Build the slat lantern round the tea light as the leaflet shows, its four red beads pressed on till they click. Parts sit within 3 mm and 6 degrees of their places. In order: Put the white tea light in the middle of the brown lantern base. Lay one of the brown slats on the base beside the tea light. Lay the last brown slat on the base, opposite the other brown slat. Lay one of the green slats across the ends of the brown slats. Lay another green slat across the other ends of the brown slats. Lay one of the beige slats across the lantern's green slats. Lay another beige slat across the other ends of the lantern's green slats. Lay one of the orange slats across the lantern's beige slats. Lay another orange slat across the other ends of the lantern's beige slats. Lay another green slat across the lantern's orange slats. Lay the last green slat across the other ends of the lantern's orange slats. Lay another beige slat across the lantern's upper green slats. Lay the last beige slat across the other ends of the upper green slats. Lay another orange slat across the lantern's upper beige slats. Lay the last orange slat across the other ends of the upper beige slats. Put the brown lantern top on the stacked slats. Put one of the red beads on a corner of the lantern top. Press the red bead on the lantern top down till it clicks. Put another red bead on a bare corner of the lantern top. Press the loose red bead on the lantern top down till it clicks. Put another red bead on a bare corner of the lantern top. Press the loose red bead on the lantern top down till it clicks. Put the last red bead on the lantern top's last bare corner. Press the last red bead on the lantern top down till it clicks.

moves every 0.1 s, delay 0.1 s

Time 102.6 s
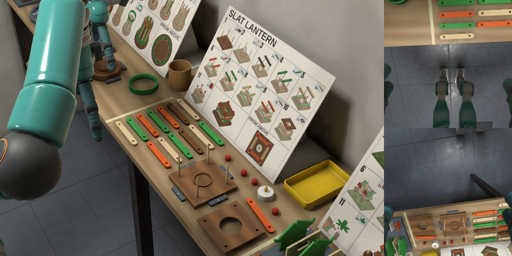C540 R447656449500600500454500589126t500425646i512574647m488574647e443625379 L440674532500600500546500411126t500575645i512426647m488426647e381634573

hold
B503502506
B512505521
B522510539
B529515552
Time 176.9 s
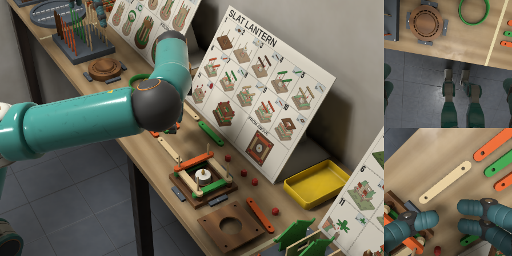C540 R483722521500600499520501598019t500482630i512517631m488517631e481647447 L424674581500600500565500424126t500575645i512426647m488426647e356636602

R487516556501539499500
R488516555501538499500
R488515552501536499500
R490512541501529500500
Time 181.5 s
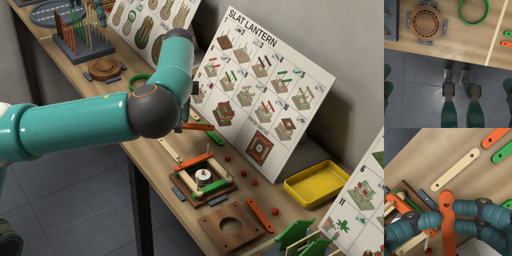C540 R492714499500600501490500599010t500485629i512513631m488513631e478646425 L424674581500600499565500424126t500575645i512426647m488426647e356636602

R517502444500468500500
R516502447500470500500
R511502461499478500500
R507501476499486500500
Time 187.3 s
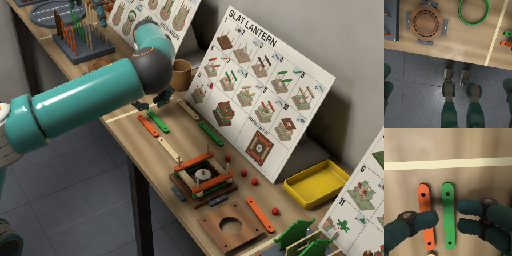C540 R467733549500600500583500555019t500481629i512517631m488517631e476653477 L424674581500600500565500424126t500575645i512426647m488426647e356636602

R500521500499501500500
R501515500e499504504
hold
R500502500
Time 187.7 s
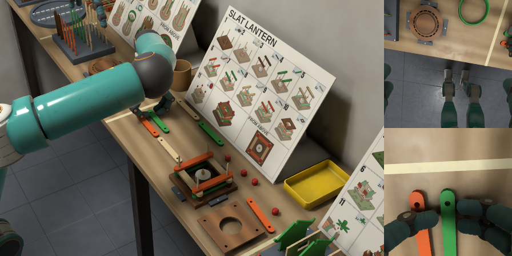C540 R467740549500600500584500555018t500482629i512517631m488517631e475656479 L424674581500600500565500424126t500575645i512426647m488426647e356636602

hold
hold
Rt500504502i500495500m500496500
Rt500505501m500495500
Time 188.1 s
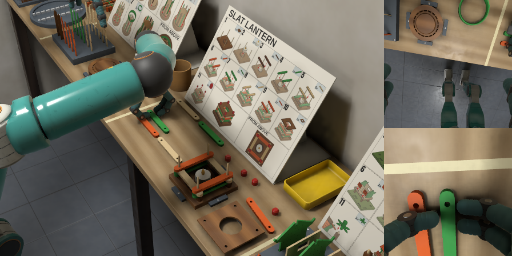C540 R467740549500600500584500555018t500482628i512517631m488517631e475656479 L424674581500600500565500424126t500575645i512426647m488426647e356636602

Rt500505501i500494500m500495500
Ri500494500m500495500
Rt500499500i500498499m500499500
Rt500502498i500497497m500498498
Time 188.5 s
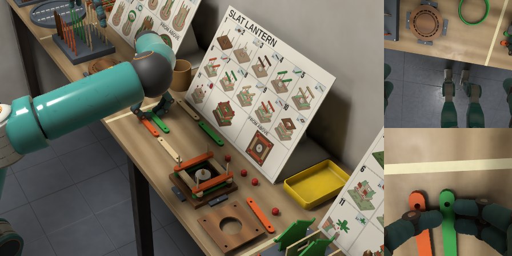C540 R467740549500600500584500555010t500485630i512513632m488513631e475656479 L424674581500600500565500424126t500575645i512426647m488426647e356636602

hold
Rt500504498i500497498m500497498
Rm500497499
Ri500496499
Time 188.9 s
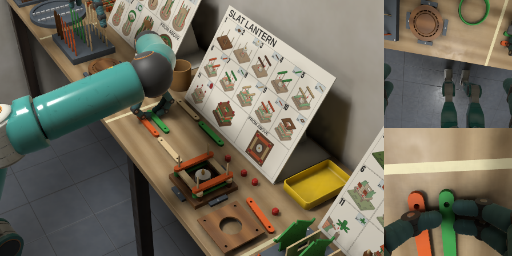C540 R467740549500600500584500555010t500485629i512513631m488513630e475656479 L424674581500600500565500424126t500575645i512426647m488426647e356636602

hold
Rt500505498i500495499m500496499
R500498499
R500493499t500504498i500496498m500497499
R501481497
R503471492i500497498
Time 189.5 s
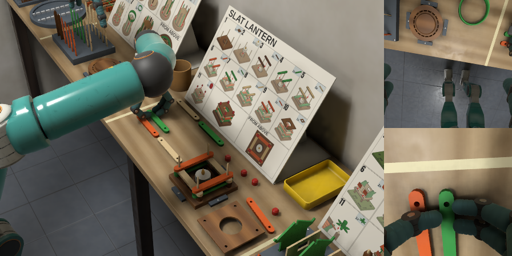C540 R467738549500600499584500555010t500485629i512512631m488512631e476654477 L424674581500600500565500424126t500575645i512426647m488426647e356636602

R510469475t500503498
R517473458m500498499
R521475450e509483446
R521476449e505484446
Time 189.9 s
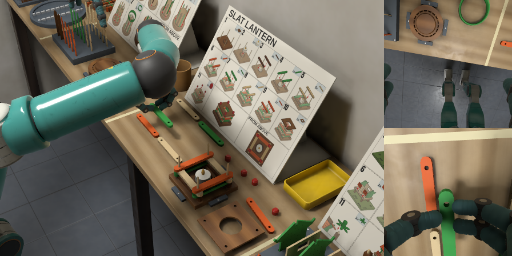C540 R473725536500600500584500555010t500485629i512512631m488512631e480647460 L424674581500600499565500424126t500575645i512426647m488426647e356636602

R520476449e501487447
R520479449e498491447
R521485447
R522491446500500500500
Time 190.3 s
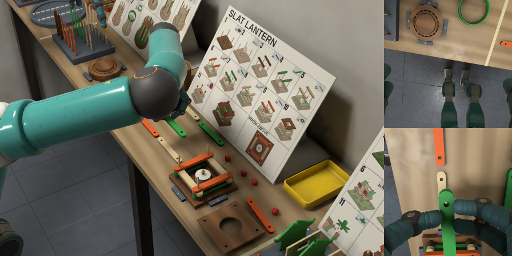C540 R484714511500600500584500555010t500485629i512512631m488512631e479643436 L424674581500600499565500424126t500575645i512426647m488426647e356636602

R522498446
R522502449
R517503460
R511502473
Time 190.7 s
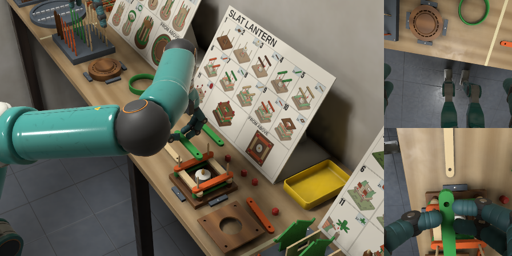C540 R494714489500600501584499554010t500485629i512512631m488512631e476645416 L424674581500600500565500424126t500575645i512426647m488426647e356636602

R505501487
hold
hold
hold
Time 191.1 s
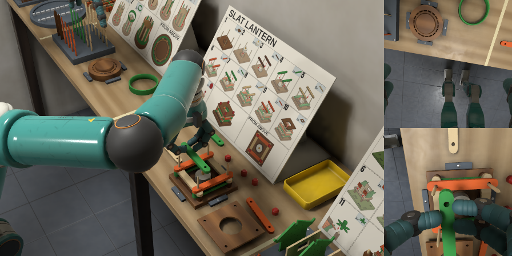C540 R495715486501600500584500555010t500485629i512512631m488512631e475646414 L424674581500600500565500424126t500575645i512426647m488426647e356636602

R493503497
R486506493500501500500
R489508494
R496509498
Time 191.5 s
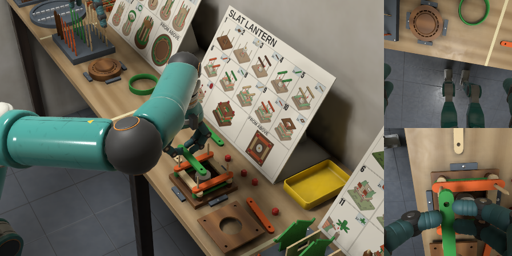C540 R491716484501600500584499554010t500485629i512512631m488512631e474646411 L424674581500600500565500424126t500575645i512426647m488426647e356636602

R500510500
R501510500500500501500
R500515500e501499502
R500520500
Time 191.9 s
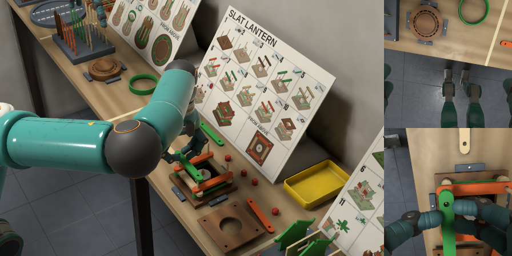C540 R491721484500600500584500554010t500485629i512512631m488512631e474647412 L424674581500600500565500424126t500575645i512426647m488426647e356636602

R500518501
R500513500
R500506500
hold
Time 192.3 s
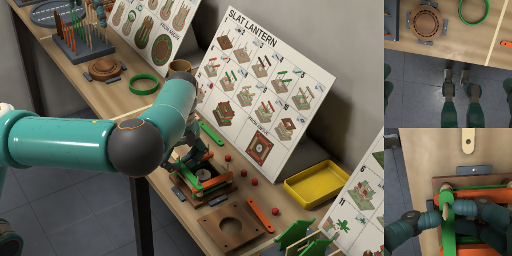C540 R491728484500600500584500554010t500485629i512512631m488512631e475648413 L424674581500600500565500424126t500575645i512426647m488426647e356636602

hold
Rt500502498i500498499m500499499
Rt500501500i500499500m500499500
Rt500499500i500501500m500501500
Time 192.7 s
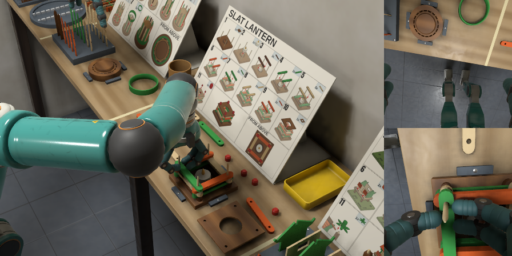C540 R491728484500600500584500554010t500485629i512512631m488512631e475648413 L424674581500600500565500424126t500575645i512426647m488426647e356636602

Rt500498500i500502500m500502500
Rt500496500i500504500m500504500
Ri500505500m500505500
hold
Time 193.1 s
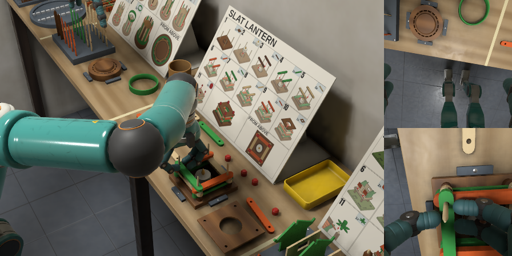C540 R491728484500600500584500554016t500482629i512515631m488515631e475648413 L424674581500600500565500424126t500575645i512426647m488426647e356636602

Rm500502500
hold
hold
hold
R500494500
